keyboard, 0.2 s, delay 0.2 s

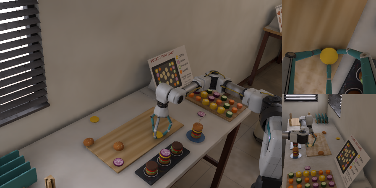R 196 1088 1277, 0 100 0, 60 0 -80, 54, tips 0 -34 199, 29 17 199, -29 16 199. Base. Camera 1113, 5 54 84, 100 -9 0

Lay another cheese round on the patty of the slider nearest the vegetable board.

> d1 r2 x15
